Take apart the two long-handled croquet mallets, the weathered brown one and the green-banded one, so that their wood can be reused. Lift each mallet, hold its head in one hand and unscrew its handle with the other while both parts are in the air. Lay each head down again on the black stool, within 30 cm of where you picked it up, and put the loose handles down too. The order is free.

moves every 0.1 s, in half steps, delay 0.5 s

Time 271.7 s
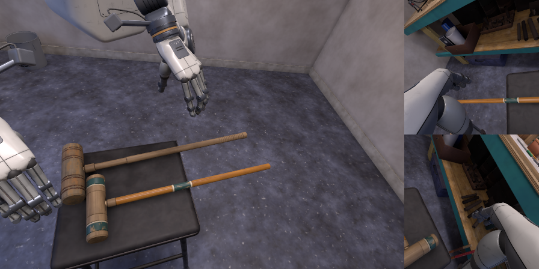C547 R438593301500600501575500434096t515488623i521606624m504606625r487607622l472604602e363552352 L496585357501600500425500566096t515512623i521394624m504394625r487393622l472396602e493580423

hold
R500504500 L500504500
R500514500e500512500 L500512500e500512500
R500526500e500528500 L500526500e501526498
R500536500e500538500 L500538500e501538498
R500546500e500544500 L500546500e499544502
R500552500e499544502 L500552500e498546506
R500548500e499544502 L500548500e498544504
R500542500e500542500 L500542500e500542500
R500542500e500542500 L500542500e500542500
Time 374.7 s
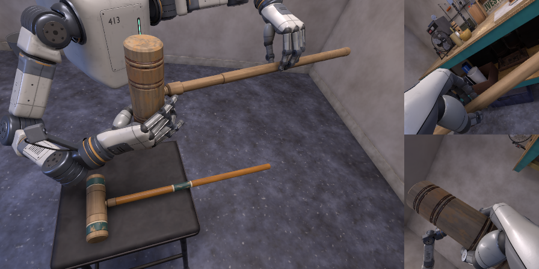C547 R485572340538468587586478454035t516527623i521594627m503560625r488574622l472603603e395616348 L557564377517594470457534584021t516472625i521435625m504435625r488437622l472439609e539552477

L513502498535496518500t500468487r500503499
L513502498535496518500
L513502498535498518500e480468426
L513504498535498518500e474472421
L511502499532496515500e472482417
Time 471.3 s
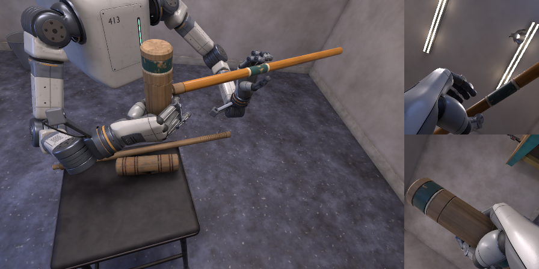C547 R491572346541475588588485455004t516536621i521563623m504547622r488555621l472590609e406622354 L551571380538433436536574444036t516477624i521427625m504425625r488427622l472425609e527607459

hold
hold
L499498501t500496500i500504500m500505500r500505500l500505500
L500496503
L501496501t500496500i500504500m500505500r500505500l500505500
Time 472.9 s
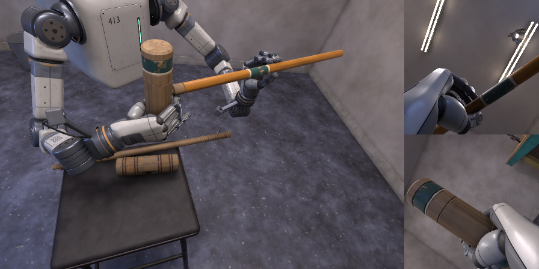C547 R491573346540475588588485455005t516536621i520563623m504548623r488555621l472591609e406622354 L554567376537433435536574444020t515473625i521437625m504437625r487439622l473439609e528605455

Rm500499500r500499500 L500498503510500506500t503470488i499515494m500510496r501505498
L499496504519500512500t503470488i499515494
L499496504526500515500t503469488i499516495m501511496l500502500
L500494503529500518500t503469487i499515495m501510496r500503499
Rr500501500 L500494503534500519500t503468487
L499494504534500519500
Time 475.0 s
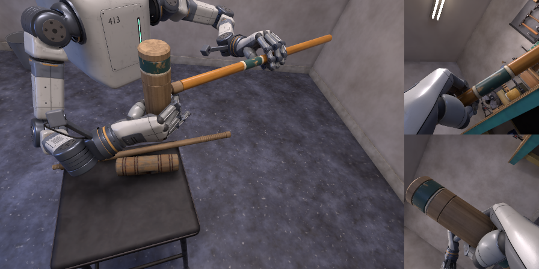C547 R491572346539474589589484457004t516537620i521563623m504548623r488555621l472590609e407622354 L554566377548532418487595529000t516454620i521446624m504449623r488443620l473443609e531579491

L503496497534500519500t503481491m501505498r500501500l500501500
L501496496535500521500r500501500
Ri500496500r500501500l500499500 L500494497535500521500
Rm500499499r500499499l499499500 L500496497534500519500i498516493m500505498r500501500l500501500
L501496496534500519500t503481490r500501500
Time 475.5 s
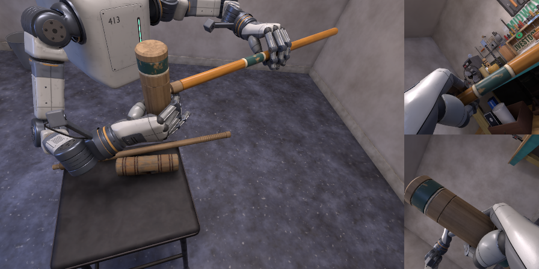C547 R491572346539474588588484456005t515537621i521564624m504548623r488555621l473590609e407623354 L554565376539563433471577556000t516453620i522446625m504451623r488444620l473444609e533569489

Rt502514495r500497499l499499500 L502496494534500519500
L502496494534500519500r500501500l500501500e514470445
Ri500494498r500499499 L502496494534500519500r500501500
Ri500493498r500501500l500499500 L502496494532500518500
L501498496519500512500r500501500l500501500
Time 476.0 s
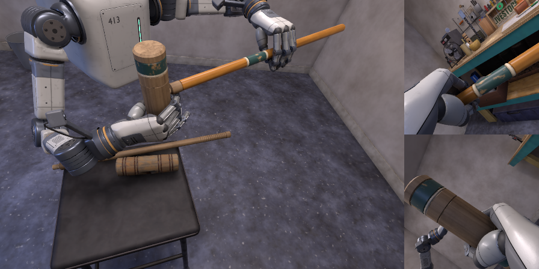C547 R491572346540473588588483455005t514537621i521565624m504549623r488554620l472589609e407623355 L554566376526587458459549577000t516453621i522446625m504452623r488446620l473445609e539563479

Rt503513496i500496500r500499500 L500498500
Lr500501500
Lr500501500
R500498500501498496500t502514495i499493498m500497499l501496501 L500500500500500500500l500501500
Lt502488494i499511495m500500499r500497501l499497501
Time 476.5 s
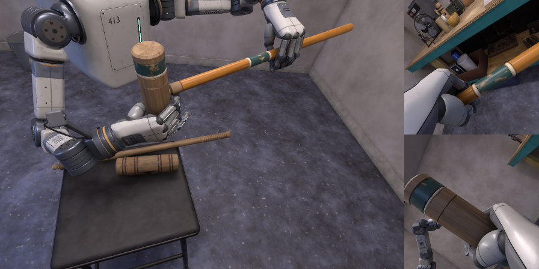C547 R491572346540473588588484455004t515538620i522564623m504549623r488553620l472587609e407623355 L554565376509599486453517587000t516453621i522446625m504452623r488447620l473446609e542555464

Lt500508501i500494500m500487502r500487502l498489502
R499500501499500501500t502513496i500495500m500499500r500501500l501501500 Lt500526504i501481501m499475502r500476501l499478501
Lt500530504i500479501m499472502l500480500
R500498500t502514495i500494499m501498499r500503501l500501500 Lt499530502i499482500m500482500
Lt499515500i499490500m501491500r500493500l501491499
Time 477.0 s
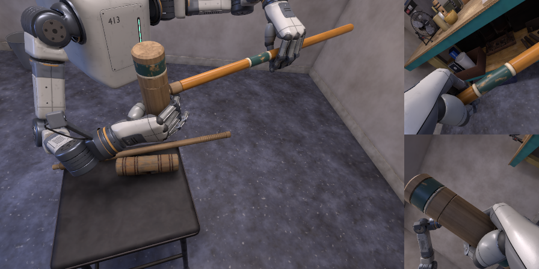C547 R491572346539472588588482455004t516538620i521565624m504548623r488552619l472585609e407623355 L554565376508599487453516587000t516453621i522446625m504452624r488448620l473447609e542554463

Rt500515494r500500501 Lt499505500l501494499
Lt500499500m500498500
hold
Rt500514495m500498499r500502500
hold
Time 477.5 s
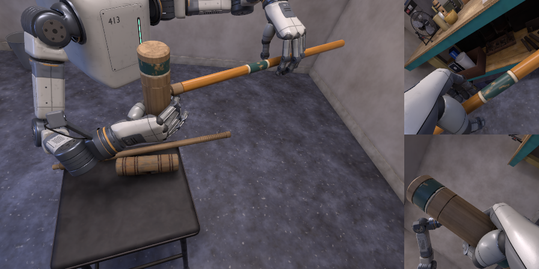C547 R491572346540473588588483455004t517537621i520564624m504547623r488554620l473585610e407623355 L554565376508599487453516587046t515485625i522424626m504423625r488424622l472423610e542554463

hold
Rt499514495r500499500
hold
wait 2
L499498501497500497500
L497496503494500495500
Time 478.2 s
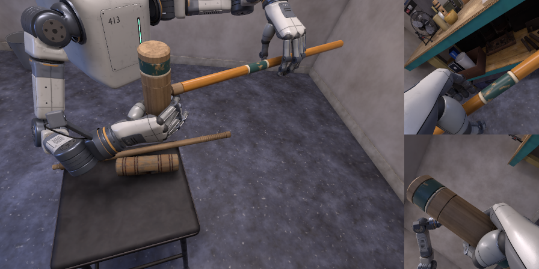C547 R491572346540473588588484455003t517538620i520564624m505547622r488555621l472585610e407623355 L554565376508599487453516587050t515486625i521421626m504420625r488421622l473418609e542554463

L496494504488498489500
L492492506481498483500
L492492509475498480500
L493494507472498480500
L496498504468500479500
L496500504468502479500
L498502506469502481500
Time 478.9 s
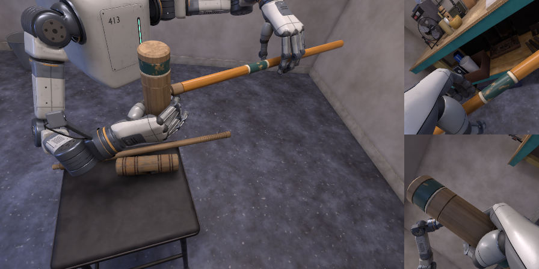C547 R491572346540473588588484455003t517538620i520564624m505547622r488554620l472585610e407623355 L554564376514597480454524585050t515486625i521421626m504420625r488421622l473418609e542555465

L499502504468502482500
L499502504466502481500
L499502504466500481500
L499504504466500481500
L499504504466502481500
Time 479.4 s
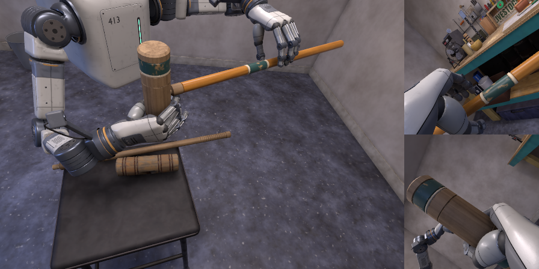C547 R491572346540473588588484455003t517538620i520564624m505547622r488554620l472585610e407623355 L553563377532583455461555574050t515486625i521421626m504420625r488421622l473418609e539561478

L499504504468502479500
Rt499513496m500499500r500501500 L499502504468500479500
L499502504466500481500e493526505
L499502501466502481500
Rt499514495i501494499r500499500 L499504501468502479500
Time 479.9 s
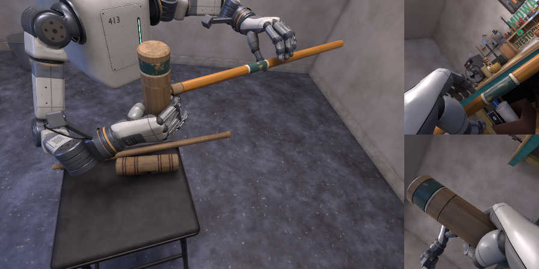C547 R491572346540473588588484455003t517538620i520564624m505547622r488554620l472585610e407623355 L553563377545558432475581553050t515486625i521421626m504420625r488421622l473418609e534568489

L500504503468502479500
L500504503466502478500
L499504501465502479500
Rr500501500 L499504501466502481500
L499504501468500479500
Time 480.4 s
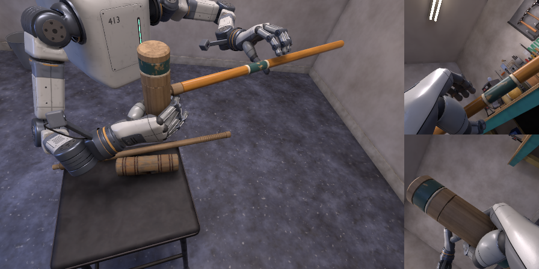C547 R491572346540473588588484455004t516537621i520564624m505547623r488555620l472585610e407623355 L553563378551527418492596527050t515486625i521421626m504420625r488421622l473418609e531575491

L500506500468500479500e503536460
L499506499468502479500
L499504499468502479500
L500506500468502479500
L501506499468502479500
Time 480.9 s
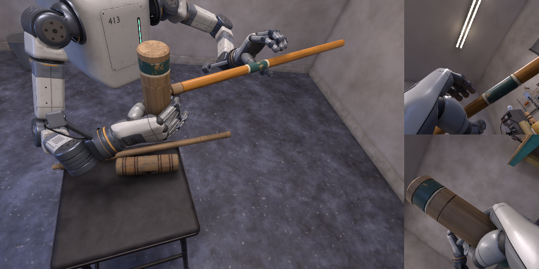C547 R491572346540473588588484455004t516537620i521564624m505547623r488554620l472585610e407623355 L553563378551491415511599496050t515486625i521421626m504420625r488421622l473418609e531587486

L501506499468502479500
L500506497468500482500
L503506497469500483500
L503502497478502486500
L501502499485502490500
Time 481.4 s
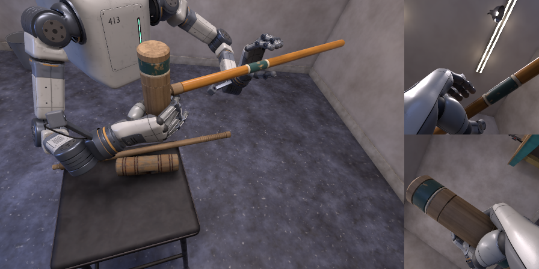C547 R491572346540473588588484455004t516537620i521564624m505547623r488555620l472585610e407623355 L553563378545456422529590466050t515486625i521421626m504420625r488421622l473418609e531597474

L500500500491500495500
L500500500
hold
hold
L503502497t500494500i500506500m500505500r500505500l500504500
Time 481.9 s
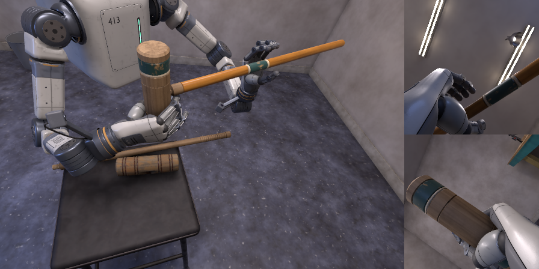C547 R491572346540473588588484455004t516537620i521564624m505547623r488555620l472585610e407623355 L553564378534431436541572444050t515486625i521421626m504420625r488421622l473418609e530603458

L504504496
L502504494499502501500t500494500i500506500m500505500r500505500l500504500
L502504494t500495500i500507500m500505500r500505500l500504500
L501502496500502503500t500496500i500507500m500505500r500506500l500504500
L501500499t500496500i500507500m500505500r500506500l500504500
L500500500500500500500t500495500i500507500m500505500r500506500l500504500
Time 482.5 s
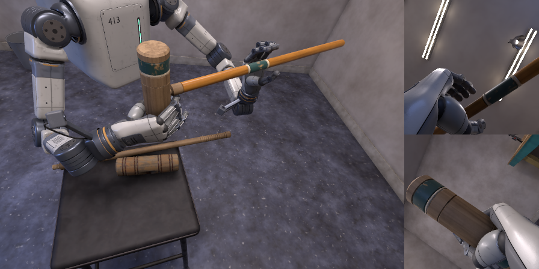C547 R491572346540473588588484455004t516537620i521564624m505547623r488555620l472585610e407623355 L553564378534429438542570443045t515483625i521424626m504423625r488423622l473420609e530603455

Lt500495500i500507500m500505500r500506500l499504500
Lt500495500i500502499m500505500r500506500l499504500
Lt500495500m500505500r500506500l500505500
Lt500499500m500505500r500506500l500505500
Lm500505500r500501499l500506500
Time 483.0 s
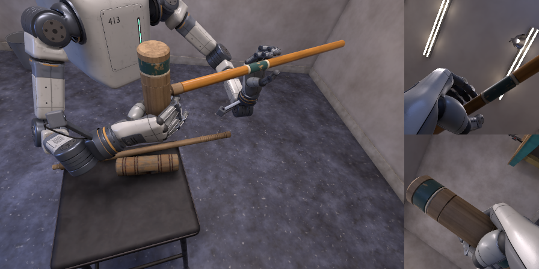C547 R491572346540473588588484455004t516537620i521564624m505547623r488555620l472585610e407623355 L553565377534429438540571442029t515476625i521434626m504431625r488432622l473426609e530604454

Lt500495499i499502500m500501500r500502499l500508500
Lt501489497i499504499m500500499r500502499
Lt501485496i499506498m500501498r500501500
Lm500503498r500502499
Lt501485496i500507498m500504498r500503499
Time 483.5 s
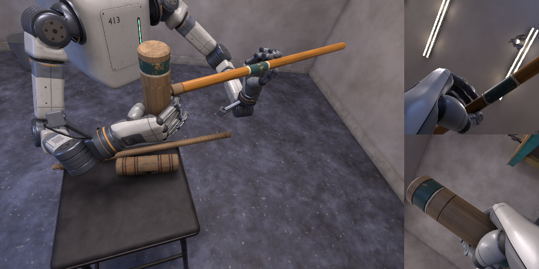C547 R491572346540473588588484455004t516537620i521564624m505547623r488555620l472585610e407623355 L553565377534429438540570442021t515473625i521436625m504438626r488439623l472433609e530604454

Lt502476491i500512496m501507497r500505498
Lt503469488i500515495m501508497
L501500501504500504500i499516495r501505498
L500498503510500506500m500508497
L499496504518500510500
L499496504525500514500t503470487r500504499
L500496503529500518500
L500494503531500519500
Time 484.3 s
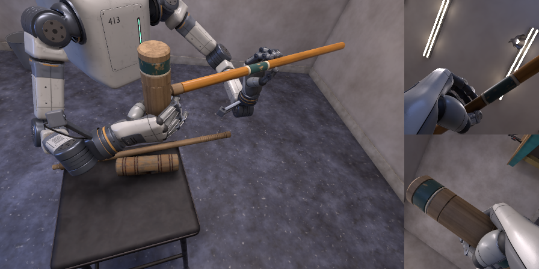C547 R491572346540473588588484455004t516537620i521564624m505547623r488555620l472585610e407623355 L553565377534429438541570442017t515470624i521438625m504437625r487438622l473440609e530604454

L499494504531500519500
L499494504534500519500
L500494503534498519500
L499494501534498519500
L499492501531500519500t501473488i500515494r501506498l500502499
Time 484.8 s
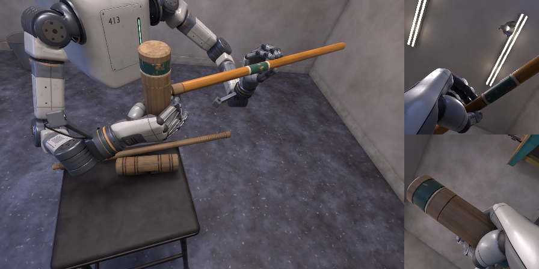C547 R491572346540473588588484455004t516537620i521564624m505547623r488555620l472585610e407623355 L553565377541446427533584456017t515470624i520438625m504438624r487438621l473440609e531601465

L499492501531500519500
R500498500 L500492503532500521500t501475490l501504499
L500492503531500519500m500505499r500502500l501506499
L500492500529500518500t503486495i500509497l500501500
L500492500528500517500t503485494l500501500
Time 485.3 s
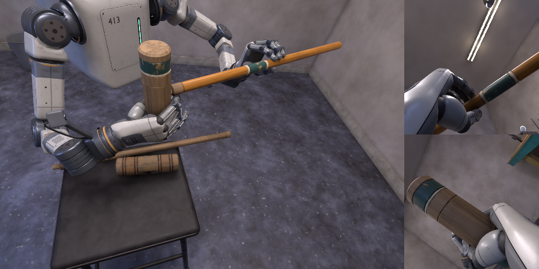C547 R491572346539473588588484456004t517537620i520564624m505547623r488555620l472585610e407623355 L554564377549479416517597485013t516467623i520439625m504439624r487438622l472439610e531593480

L500494500521498513500t503485493m500503499r500501500
L500496500512498508500t503484492i499512496m500504499r500502500
L500498500506500505500
hold
Lt503483492i498513495m501503499r500502499
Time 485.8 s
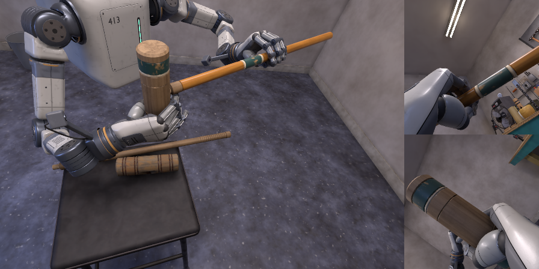C547 R491572346538473588588483456003t516537620i521563623m505547623r488555620l472585610e407623355 L554564377551513415499599515000t515453619i521445623m504446623r488443621l473442609e531583489

hold
Lt503487494i499510496r500501500
Lt501495498i500504499m500501500r500499501l500501500
Lt500501500i501499500m499499500r500497501l500499500
Lt500503500i501497500m499497500r500496500l500497500
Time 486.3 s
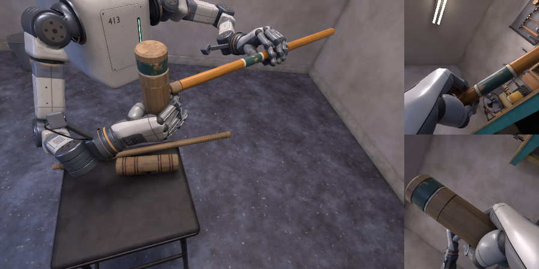C547 R491572346538473588588483456003t516537620i521563623m505547623r488555620l472585610e407623355 L554564377550526417492596526000t515453620i522446624m504448623r488445621l473441609e531578491

Lt500504500i501495500m499494500r500494500l500495500
Lt500522502i501483500m500481501r500483501l500482500
Lt500533503i500482501r500484501l500480500
R499498501500502500500 Lt500529502i500483500m500482501l500486500
Lt500513501i499491500m500490501r500490500l500493500
Lt500502501m500494501l500498500
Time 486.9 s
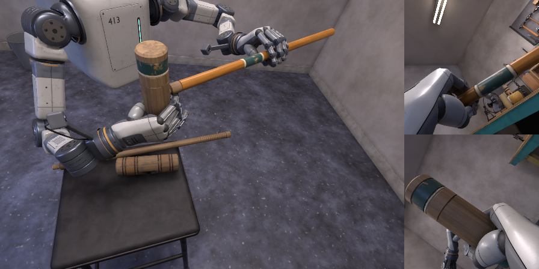C547 R491572346538473588588483456003t516537620i521563623m505547623r488555620l472585610e408623355 L554564377550526417492596526000t515455621i521443625m504446623r488444621l473440609e531578491

hold
R500498500 Lm500499500
hold
hold
Rt501514495m499500500r500499500
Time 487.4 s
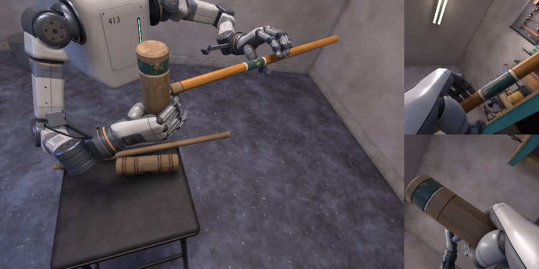C547 R491572346540473588588484455003t516537620i521563623m505547623r488555620l472585610e407623355 L554564377550526417492596525049t515487623i521422625m504423625r488425622l473419609e531578491

hold
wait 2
Rm501501500r500501500
hold
L499500501
Rm500498499 L496498507
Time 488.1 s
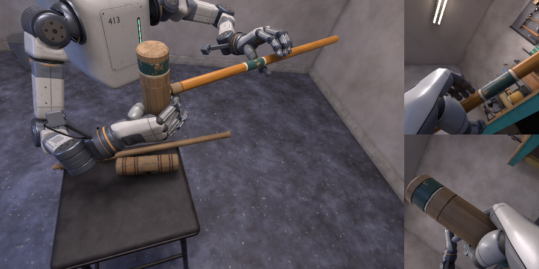C547 R491572346540473588588484455003t516537620i521563623m504547623r488554620l472585610e407623355 L554564377550526417492596525050t515486625i521421625m504421625r488420622l473418609e531578491

L491494516
Rr500499500 L482490529
L475488540
Rm500500501 L468488539497500497500
L463492529493500496500
Rr500501500 L458504505485500492500
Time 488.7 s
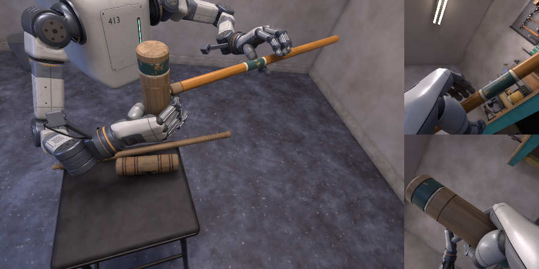C547 R491572346540473588588484455004t516537620i521563623m505548623r488555620l472585610e407623355 L553563378550526417492596525050t515486625i521421625m504421625r488420622l473418609e531578491

L453514480478500489500
L448520462471502485500e522596434
L448522454469504483500
Rm500498499r500499500 L449518455472506480500
L455516463477510477500
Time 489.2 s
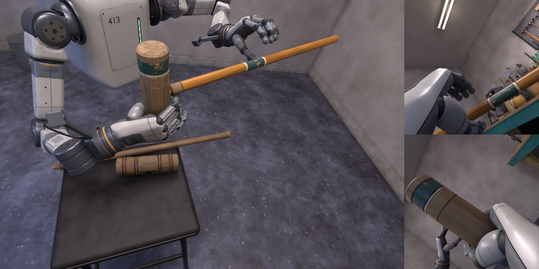C547 R491572346540473588588484455004t516537620i521563623m504548624r488554620l472585610e407623355 L545561386550522416494597522050t515486625i521421625m504421625r488420622l473418609e526569499

L462512474484516473500
L468508482490518469500
Rm500499499r500501500 L471504485493520469500
L472504483493520469500
L474502485493518469500
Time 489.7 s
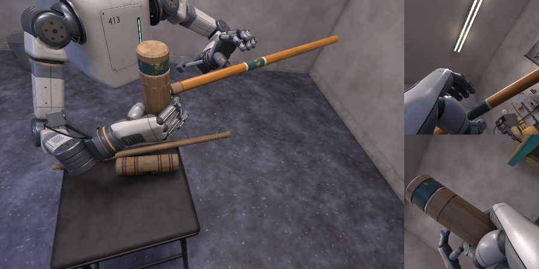C547 R491572346540473588588484455004t516537620i521563623m504548623r488554620l472585610e407623355 L532565376548492413510599496050t515486625i521421625m504421625r488420622l473418609e530592484

L475502486493516472500
Rr500499500 L481502488495514479500
L488502492496510486500
hold
hold
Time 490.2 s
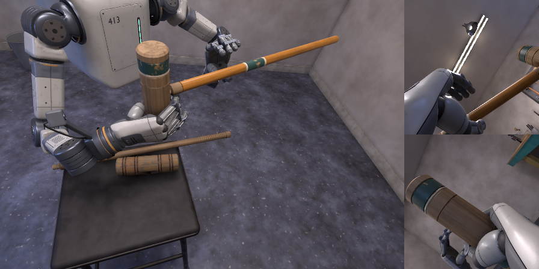C547 R491572346540473588588484455003t516537620i521563623m504547623r488555620l472585610e407623355 L522566370528472408535592483050t515486625i521421625m504421625r488420622l473418609e531596476

Rr500501500
hold
Lt501500500i500499500
Lt516494501i501489500m500495501r500499500
Rr500499500 Lt542471493i502473496m500480502r499489501l499496499
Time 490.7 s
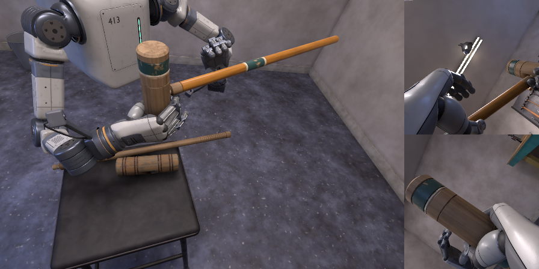C547 R491572346540473588588484455003t516537620i521563623m504547622r488554620l472585610e407623355 L518566368515466407546585476050t515486625i521421625m504421625r488420622l473418609e533595472

Lt553449477i504451483m500456497r497467497l496489497
Lt537433460i505452478m501439482r496450486l491472488
Lt504436455i503469482m501453480r496456482l490468481
Rr500501500 Lt486458470i502488490r497467478l492476483
Lt489483488i501495494m500489490r499488491l496489490
Lt495496498i500503501m500498498l498495495
Lt501501501i498527511m500517510r501512508l500501501
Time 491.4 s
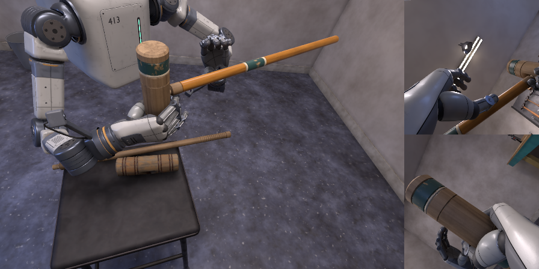C547 R491572346540473588588484455003t516537620i521563623m504547622r488554620l472585610e407623355 L518566368515466407546586476050t565451613i524382617m503389626r486398622l470411608e533595472

Lt502503502i497547509m500545514r503533514l503516509
Rr500499500 Lt502504503i498545500m500554504r503550507l506535509
Lt503504503i499531492m500543494r503546496l506541500
Lm500522493r501528493l504530495
Lm500509497r501511496l502515496
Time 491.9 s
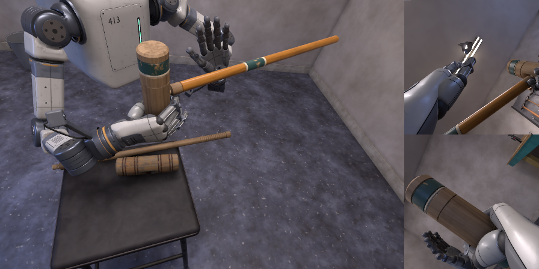C547 R491572346540473588588484455003t516537620i521563623m504547622r488555620l472585610e407623355 L518566368515466407546586476027t561400576i526363603m504351606r483359602l461381588e533595472

Ri500494498r500501500 Lr500505498l501507498
L499498499i500501500l500504498
L499496492499498499500
L500490479497498497500
Rr500499500 L501486466497496497500
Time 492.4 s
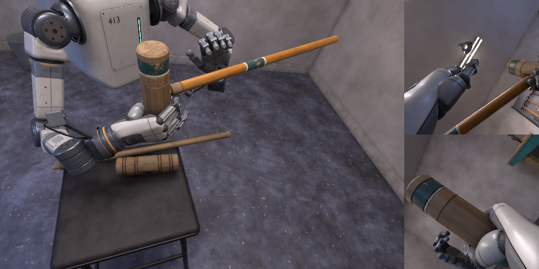C547 R491572346540473588588484455003t516537620i521563623m504547622r488554620l472585610e407623355 L518566368515466407546586476000t564404580i523418605m504414612r486418608l468426593e533595472

L502484456496496496500
L504484453494496495500
L506486454494498495500
Ri500495500r500501500 L507490458493500496500
L510496461493500496500
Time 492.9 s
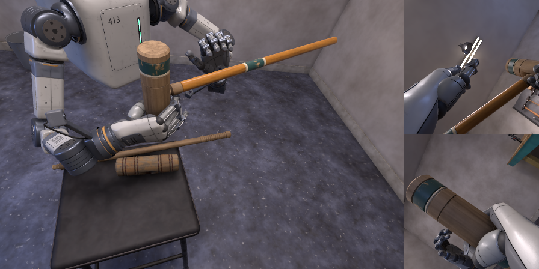C547 R491572346540473588588484455003t516537620i521562623m504547623r488555620l472585610e407623355 L518565365516464408547585475000t564404580i523420605m504415612r487422606l468431591e533596470

L515502468493500496500
L515508474494500495500
Ri501494498r500499500 L517516481494500495500
L518520486493500496500
L514518491
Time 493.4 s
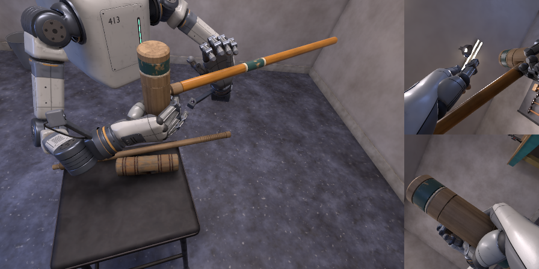C547 R491572346540473588588484455003t516537620i520563623m504547623r488554620l472585610e407623355 L520561353516458411551581471000t564404580i523420605m504415612r487422606l468431591e534598456

L508514494499500499500
Ri500495500r500501500 L505508497
hold
hold
hold
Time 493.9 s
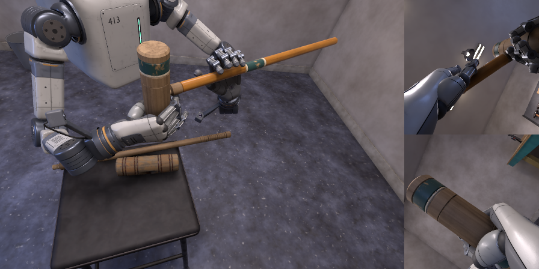C547 R491572346540473588588484455003t516537620i521563623m504547623r488554620l472585610e407623355 L525564347514452413554577466000t564404580i523420605m504415612r487422606l468431591e533598447

Ri501493498r500499500 Li499513493m500515492r501514492
hold
Li499512492m501513492r501513492
Ri501495499r500501500 Li500495503m501511490r501510490
L500500500499500499500m500510490r500509490
Lm500509489r500508489
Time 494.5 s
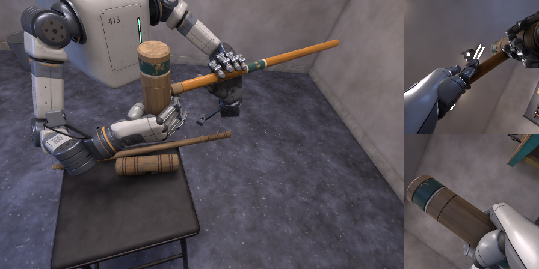C547 R491572346540473588588484455003t516537620i520564623m504547623r488555620l472585610e407623355 L525566347514452414555577466000t564404580i523420605m504416611r487422606l468431591e532598445

Rt499514495r500499500 Lm500507489r500507489
Lm500507489r500506489
Lm500507488r500501500
Li500504498m500501498r500500499l501505496
Rr500501500 Lt499500500m500500499r500500499
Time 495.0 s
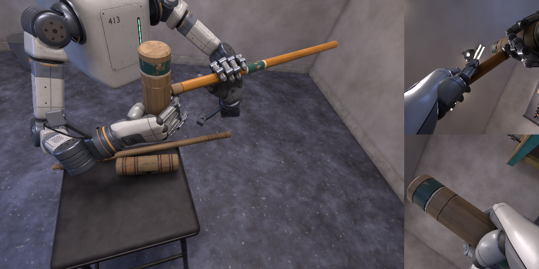C547 R491572346540474588588484455003t517537620i521563623m504547622r488555620l472585610e407623355 L526566347514451414555576466000t564404580i522425602m505438595r488443589l468431591e532598445

Lt497499499i500505497m500500499r500501499l501505496
Lt496498499i500505497m500501498r500501498l500503498
Lt495498499i500505497m500501498r500501498l500504498
Lt495498499i500505496m500501497l500503498
Lt495498499i500505496r500501498l501503498
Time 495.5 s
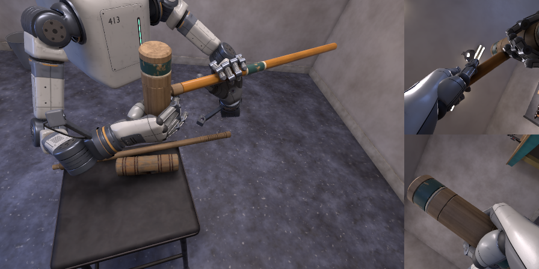C547 R491573346540474588588484455003t517537620i521563623m504547622r488554620l472585610e406623355 L525566347514451414555576466000t564404580i522426602m505446583r488448581l469434589e532598445

Lt496498499r500501498
L500500500m500501497r500501498
L500498500500500500500i500503498r500501498l500501499
L499498499r500501498l500501499
L497498500t499500500i500503498m500501497r500501498
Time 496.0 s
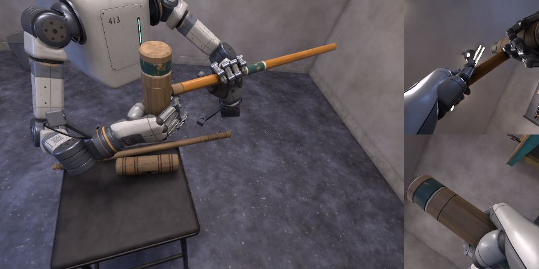C547 R491573346540474588588485455003t517537620i520563623m504547622r488555620l472585610e406623355 L525566347514451414555576466000t558402578i522433597m505447581r488450578l469440585e532598445

L497498500i500503498r500501498l500501499
L499498499
L499498499i500503498m500501497r500501498l500501499
L499498499l500501499
L499496501i500502498r500501498
L499498501501500501500i500502498m500501497l500501499
